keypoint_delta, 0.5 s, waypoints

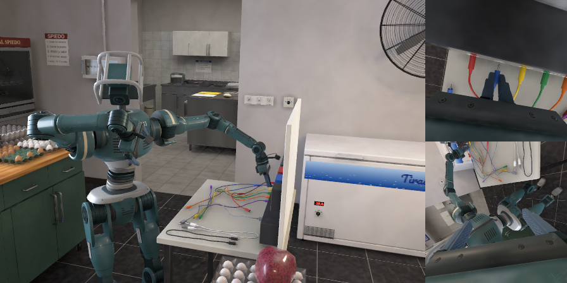R -256 360 1316, 18 62 76, -18 78 -60, 110. L 323 710 1911, 31 95 -8, -26 0 -97, 10. Base. Camera 771, 1 24 97, 100 -2 0

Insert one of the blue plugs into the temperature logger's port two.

R500500500 L512500497505499509499499490 B500500500
